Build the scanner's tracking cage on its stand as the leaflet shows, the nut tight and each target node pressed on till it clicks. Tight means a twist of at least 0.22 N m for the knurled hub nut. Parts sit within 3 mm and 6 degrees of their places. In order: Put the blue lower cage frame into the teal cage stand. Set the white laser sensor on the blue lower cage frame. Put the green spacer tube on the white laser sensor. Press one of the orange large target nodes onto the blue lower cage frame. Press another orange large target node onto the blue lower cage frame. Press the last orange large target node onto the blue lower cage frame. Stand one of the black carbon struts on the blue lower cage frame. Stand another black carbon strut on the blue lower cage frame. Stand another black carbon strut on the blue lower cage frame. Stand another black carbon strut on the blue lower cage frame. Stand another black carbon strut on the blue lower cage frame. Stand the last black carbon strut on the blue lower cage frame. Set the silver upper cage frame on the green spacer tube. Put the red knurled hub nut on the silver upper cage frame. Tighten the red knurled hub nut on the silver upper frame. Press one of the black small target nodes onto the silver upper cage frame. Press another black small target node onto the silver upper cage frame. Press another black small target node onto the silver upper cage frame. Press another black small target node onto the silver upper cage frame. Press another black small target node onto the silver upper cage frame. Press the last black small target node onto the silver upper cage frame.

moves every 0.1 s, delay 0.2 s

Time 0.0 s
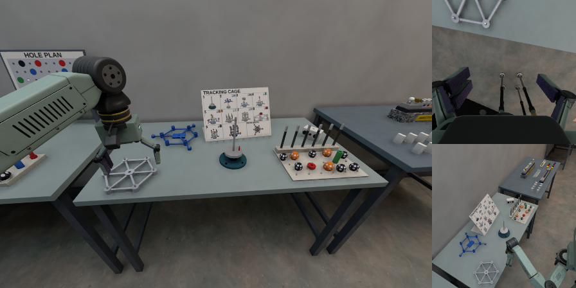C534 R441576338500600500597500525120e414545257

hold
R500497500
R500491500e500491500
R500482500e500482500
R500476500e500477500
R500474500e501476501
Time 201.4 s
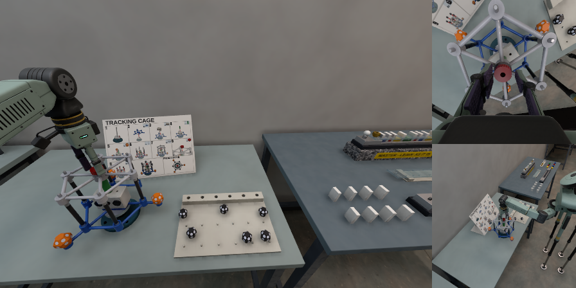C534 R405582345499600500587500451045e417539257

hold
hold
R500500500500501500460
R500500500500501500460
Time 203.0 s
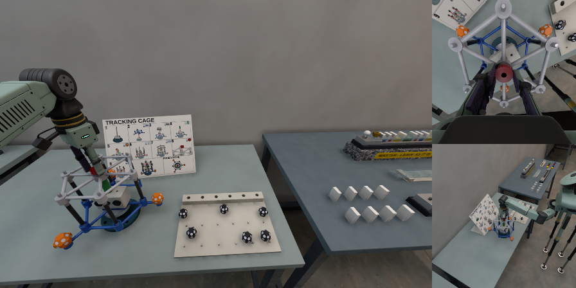C534 R405582345499600500584501445034e416541257

R502500500499553500500
R502500500499554500500
R502500499499554499500
R502500499499553499500e495514504
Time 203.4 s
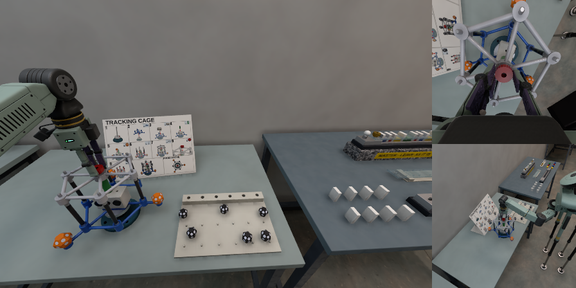C534 R405582345499600501520501402034e414546258

R502500499499554500500
R502500499499555500500e500501500
R502500499499554500500
R502500498499553500500
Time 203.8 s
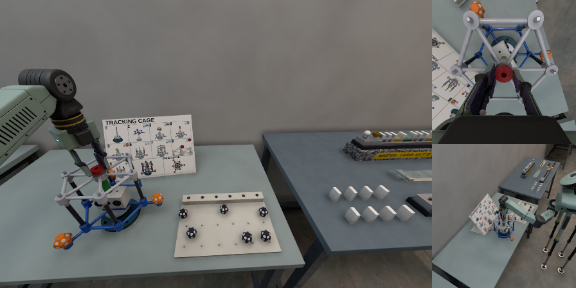C534 R405582345499600501444501417034e412551259

R502499498499554500500e500499501
R502499498499554500500e502495499
R501499498499553500500
R501499498499554500500e499503502
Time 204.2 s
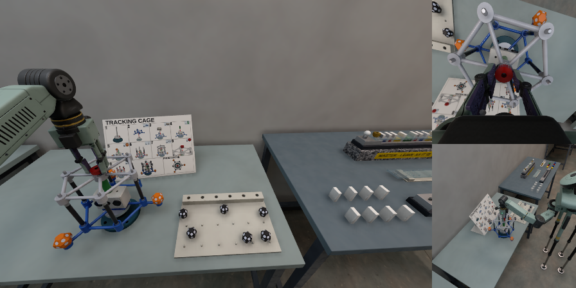C534 R405582345500600501402500481034e412551259

R501499498499554500500e501496499
R501499498500554500500
R501499498500554500500e500501500
R501499498500553501500e502495498
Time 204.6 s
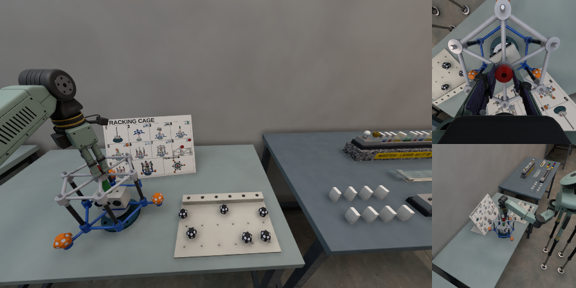C534 R405583345501600501418500557034e412551260

R500499498500553501500
R500499498500553500500
R500499498500554500500e500498499
R500499499500552500500e502493498
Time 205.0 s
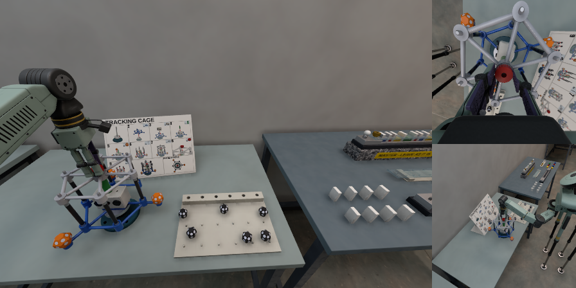C534 R405582345500600500482500598034e412551260

R500499500500498500500e500501500
hold
hold
hold
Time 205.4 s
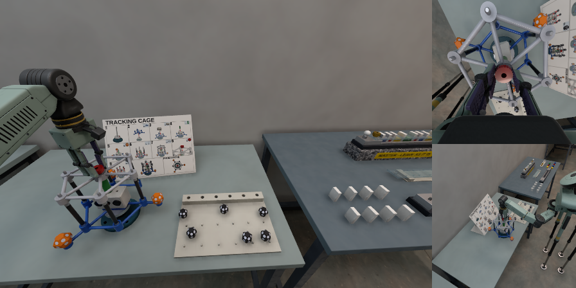C534 R405582345500600500512500599034e412551260

hold
R501499499500501500500
R501498499500504500500
R501498499500506500500
R501498499500506500500
R501498500500505500500
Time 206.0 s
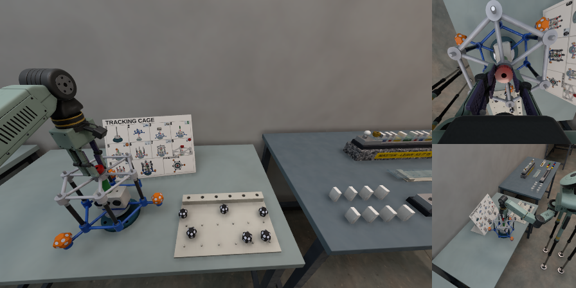C534 R405582345500600500513500599034e412551260

hold
hold
R501498499500502500514
hold
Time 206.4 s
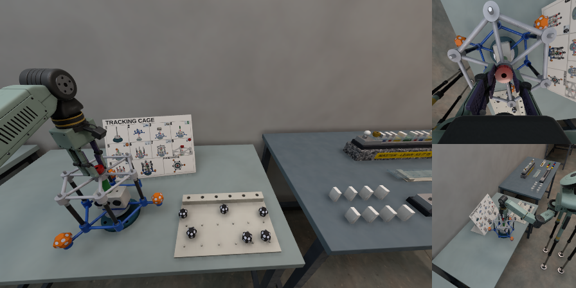C534 R405582345500600500516500599034e412551260

hold
hold
R500500501
R500494500
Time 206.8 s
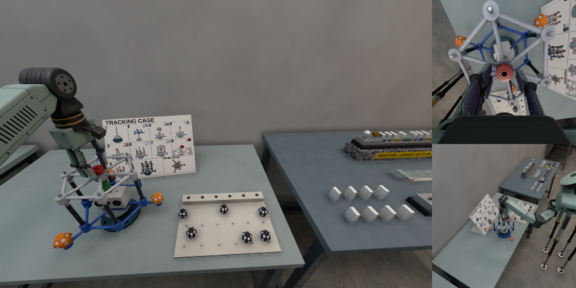C534 R406582345500600500518500598048e412551260

R501487500
R506481498
R513479496500499500495
R525485493500498500500
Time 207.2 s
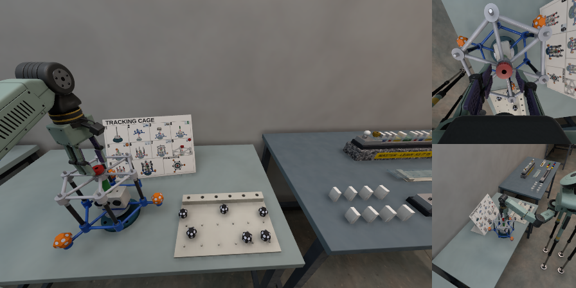C534 R406578345500600500518500598048e412550261

R537493490500497500500
R545502487500496500500
R549508486500494499500
R551513485499494499500
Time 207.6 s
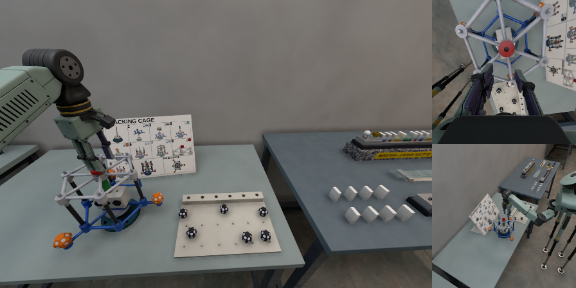C534 R418573341500600500514500599043e413546258

R549516486499494499500
R548519486500494499500
R548520486500493499500e501497495
R546522486500493499500e502496498
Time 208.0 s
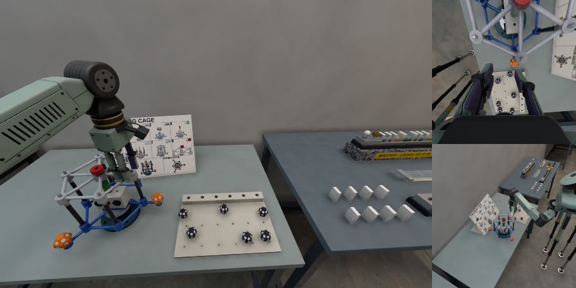C534 R440579335499600500506500600043e413545254

R546526487499494499500e501497502
R544531488500494499500
R540534489500494499500e496511511
R536539489500494499500e493521517
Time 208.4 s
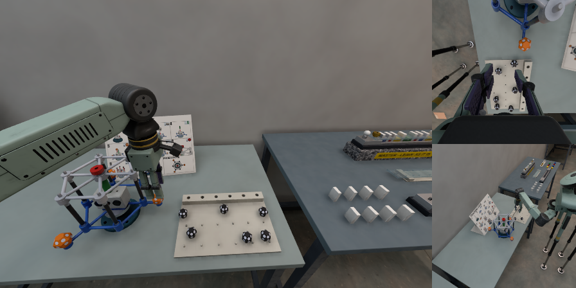C534 R459589330499600500496500600043e414544253

R530541492500494499500e495518516
R525546493500494499500
R519546495500494499500
R512543496500495499500
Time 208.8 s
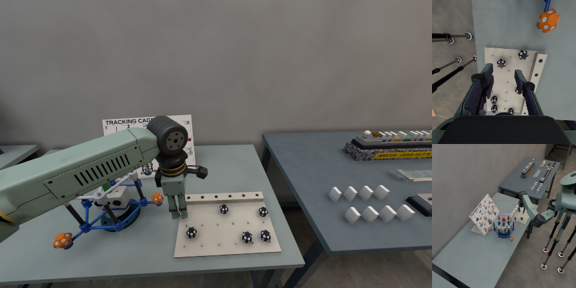C534 R474606326499600500487500599043e412549259

R506536498500496499500
R503526499500497499500
R501515500500498500500
R500506500
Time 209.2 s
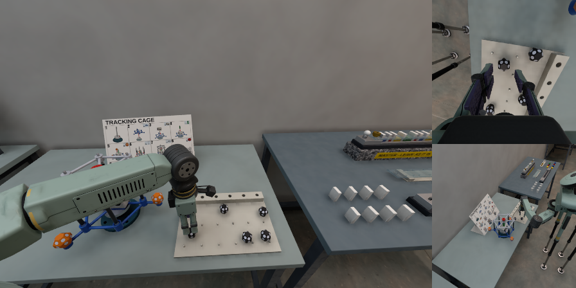C534 R479623324500600499480501598043e412554264

hold
hold
hold
hold
R500506500
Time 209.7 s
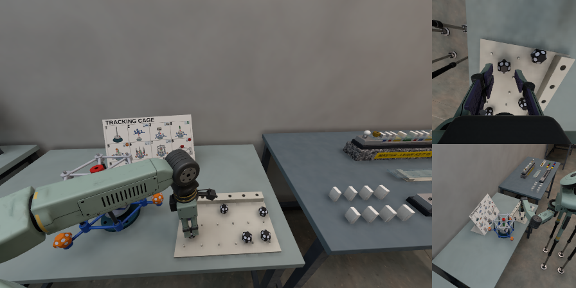C534 R479626324500600500479500598043e411555265

R499513499501501500500
R499520499
R499522500
R500517501
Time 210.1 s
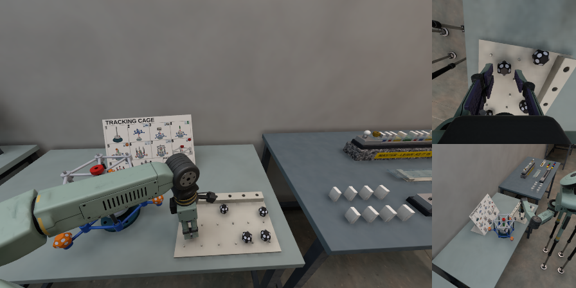C534 R478630324500600500480500598043e411557265

R500511500
R500506500
R500502500
hold
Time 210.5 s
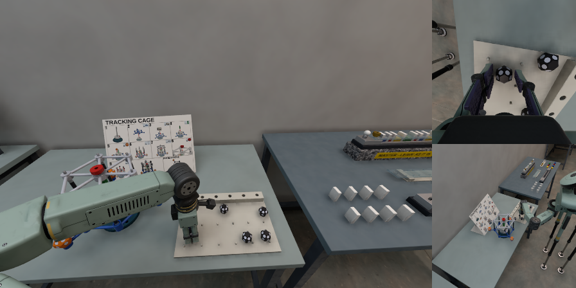C534 R478637324500600500479500598043e410560266

R500499500500500500460
R500500500500500500460
R500500500500500500460
R500500500500500500462
hold
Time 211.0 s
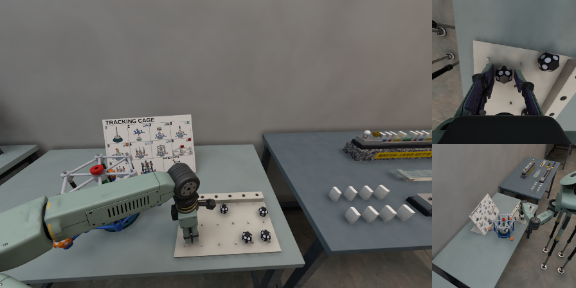C534 R478637324500600500479500598038e410560266

hold
hold
hold
hold
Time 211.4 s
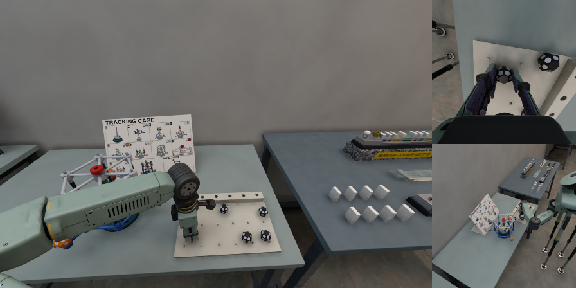C534 R478637324500600500479500598031e410560266

hold
R500493500
R500484500
R499471500
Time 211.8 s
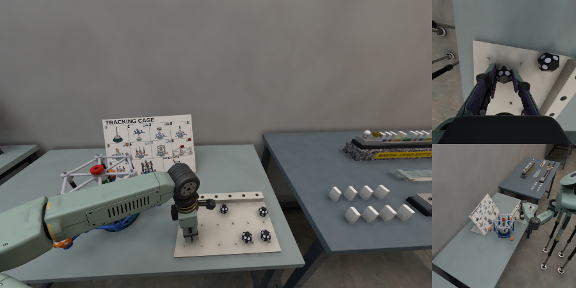C534 R478637324500600500479500598030e410560266

R497459500499501500500
R495450501
R492447502500501500500
R488447503500502500500
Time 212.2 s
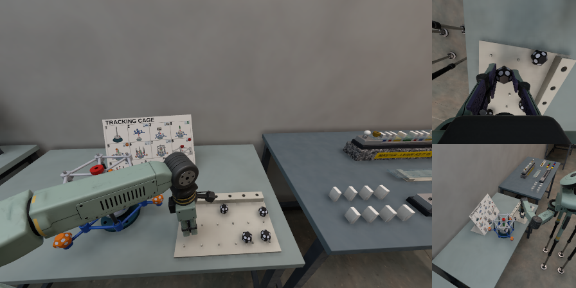C534 R478625324500600501480499598030e411555263

R484448503
R479449505499502500500
R474452506499502500500
R468456506
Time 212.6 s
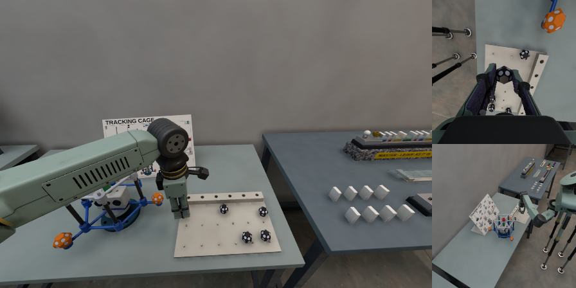C534 R473602325500600501482499598030e413548257

R463461507500502501500
R457466509500502501500
R453472510500502501500
R449478511
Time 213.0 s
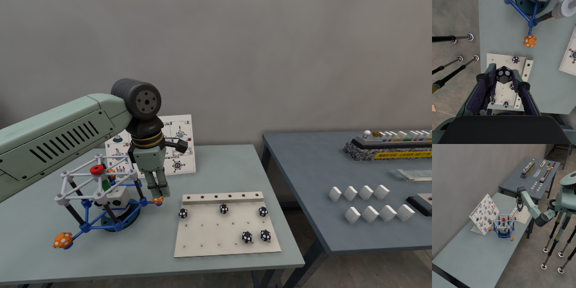C534 R460583328501600500485500599030e413545253

R447483511500502501500
R446489511500502501500
R446494511500502501500
R445498512500502501500e502495502
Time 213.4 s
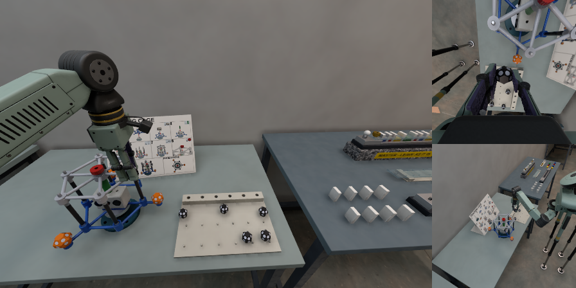C534 R439572332501600500488500599030e413546252

R445501512500502501500e505489502
R444503511e503495506
R445506511501502501500
R444509511500502501500
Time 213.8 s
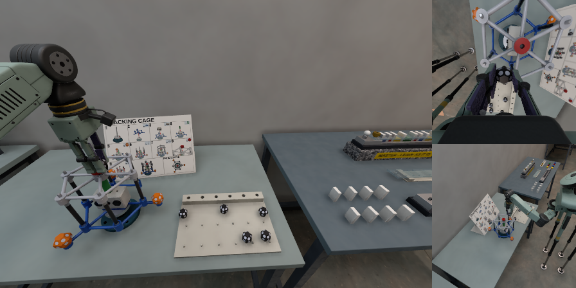C534 R415571337501600500491500600030e414545254

R447511511
R452511510500501502500
R459510508501502502500
R471507506
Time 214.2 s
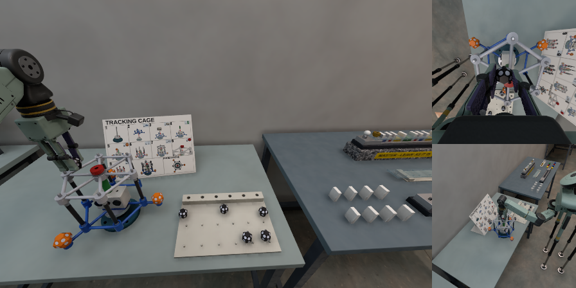C534 R392574341502600500493500600030e414547261

R483505504
R492503502
hold
hold
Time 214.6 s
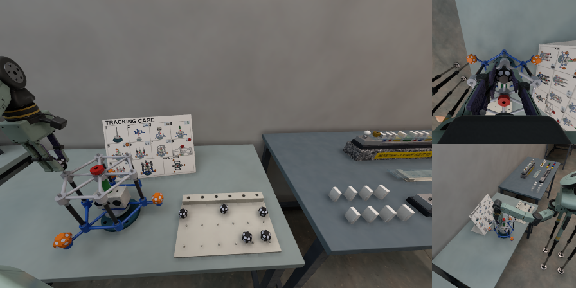C534 R379577344501600500495500600030e414549267

hold
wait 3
R500503501
R500506501499500500500
R500509501
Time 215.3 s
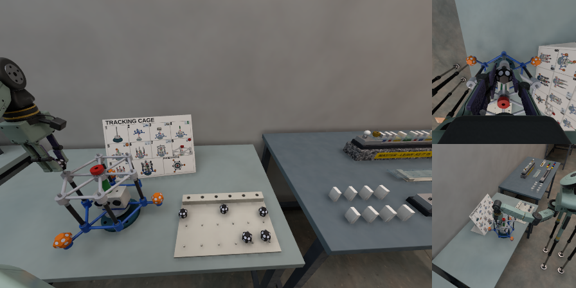C534 R379577344500600500495499600030e414549267

R500511501
R500511500
R500510500
R500509500
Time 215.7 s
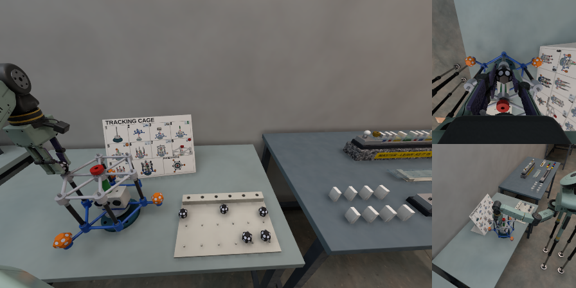C534 R379580344500600499495501600030e414551267

R500512500500500499500
hold
hold
R500506501
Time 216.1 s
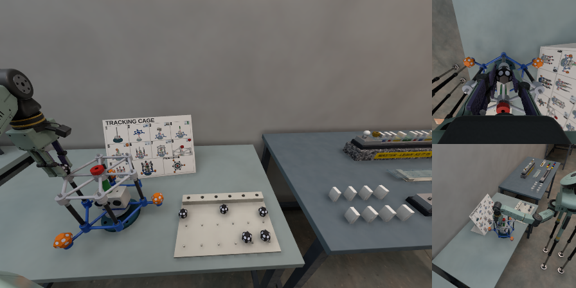C534 R379582345500600501495499600030e413552267

R500501500499500500513
R500500500
hold
hold
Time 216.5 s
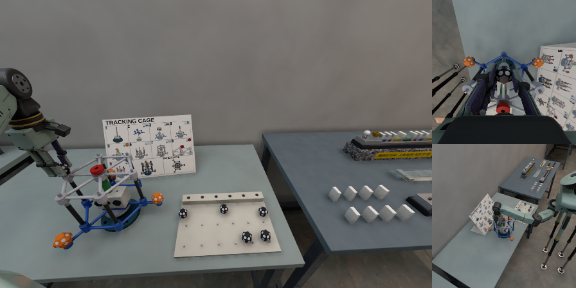C534 R379582344500600500495500600031e413552266

R500498500
R500493501
R500487501
R502481500
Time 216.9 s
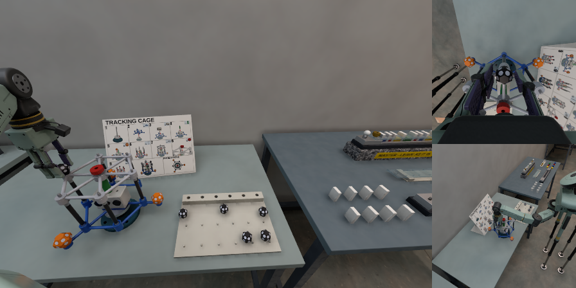C534 R379582344500600500495500600043e413551267

R505479499
R516484500
R529491500500499500500
R541496499500497500500
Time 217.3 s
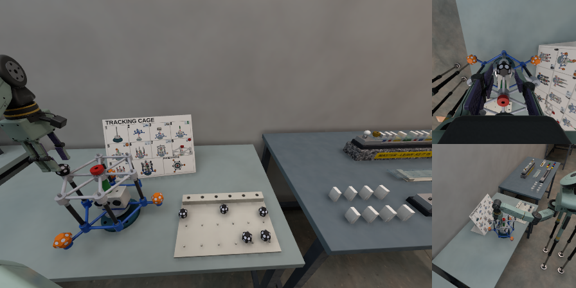C534 R380575344500600500495500600043e415548269

R549499498500495500500
R553501498500494499500
R554503499500494499500
R553504499500493499500
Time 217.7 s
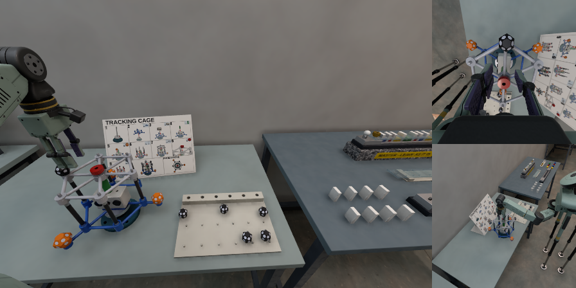C534 R396572344499600500491500600043e414546263

R554506499500493499500
R553507499500493499500
R552509499500493499500
R552513499499493499500
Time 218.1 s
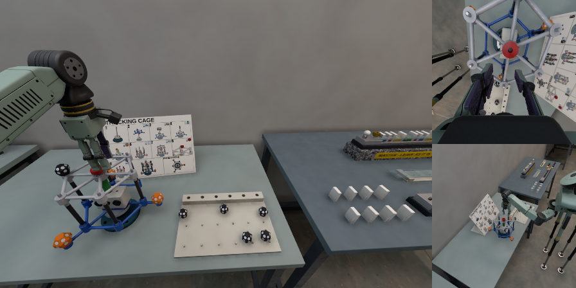C534 R419574344499600500481500598043e414545259

R551517499500493499500e503495505
R549522499500493499500e503496506
R546527499500493499500
R540534500500493498500
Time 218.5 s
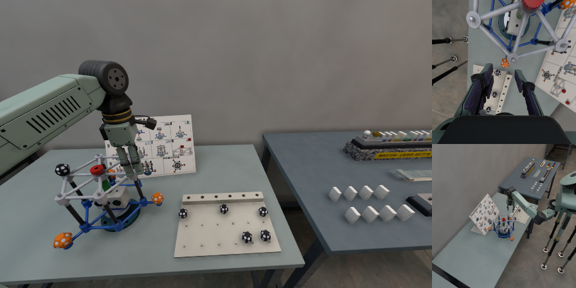C534 R441579343499600500471500596043e415543260

R536540500500493498500e493523516
R530544500500493499500e492527517
R524547500500493500500e494522513
R517549499500493500500e496517509
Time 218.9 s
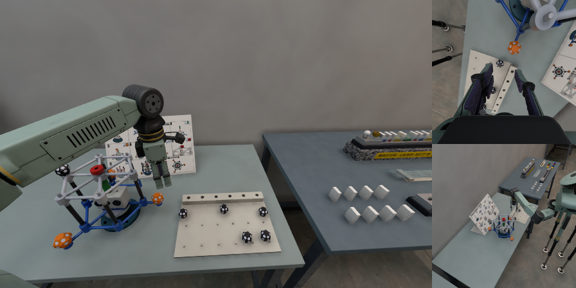C534 R459593343500600500461500592043e415546265

R513550499500494499500
R507544500501495499500
R504535500501495500500
R502524500
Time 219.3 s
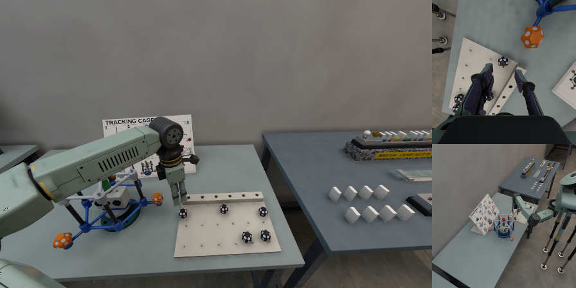C534 R467614343500600499452501588043e413554271

R500515500500498500500
hold
R500502500
hold
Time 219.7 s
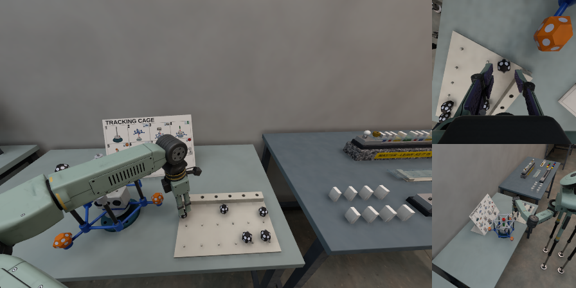C534 R468626343500600500448500585043e412559272

hold
hold
R500506499
R500512499
R500519500
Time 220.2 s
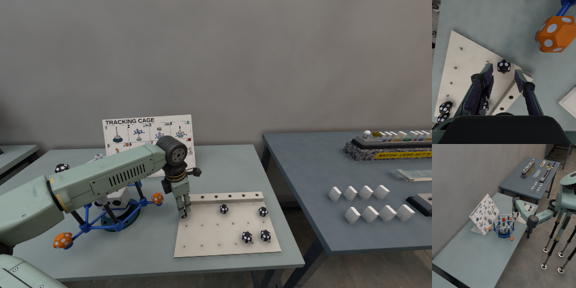C534 R468627343500600500447500585043e412559272

R500521500
R500518500
R500512500
hold
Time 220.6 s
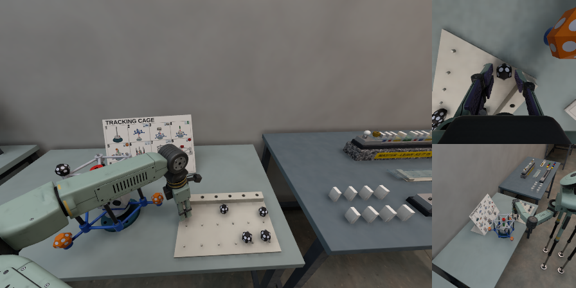C534 R468635343500600500447500585043e412562273

hold
R499500500
R499500500500500500460
R500500500500500500460
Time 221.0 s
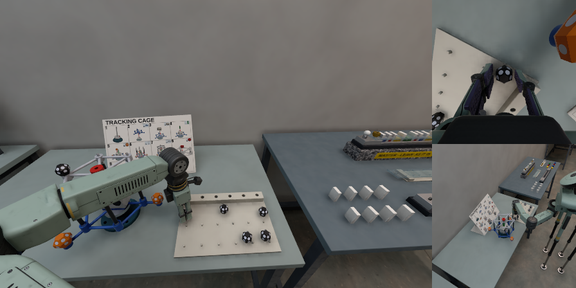C534 R468637343500600500447500585043e411564273

R500500500500500500460
R500500500500500500465
hold
hold
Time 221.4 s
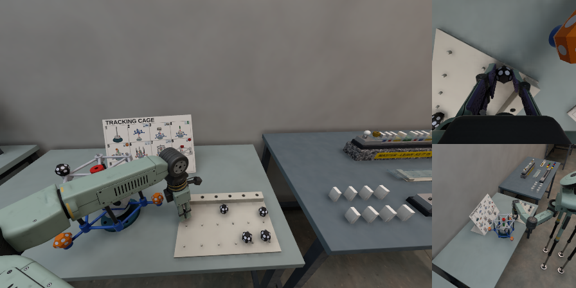C534 R468637343500600500447500585031e411564273

hold
hold
hold
hold
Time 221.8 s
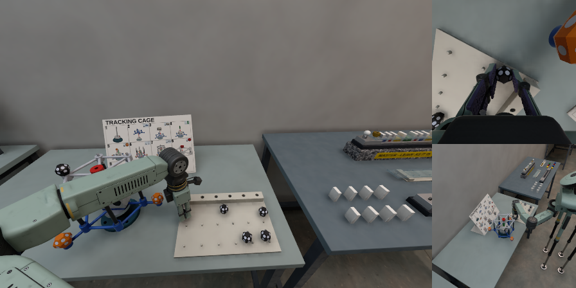C534 R468637343500600500447500585030e411564273

R500494500
R500486500
R500473500500499500500
R499462500500498500500
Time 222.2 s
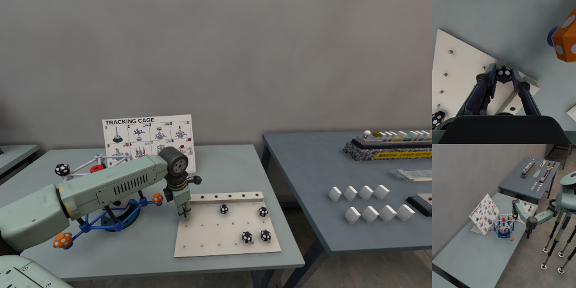C534 R468635343500600500447500585030e411563273

R497453501500497500500
R495451502500495500500
R491448503500494500500
R489449504499493500500
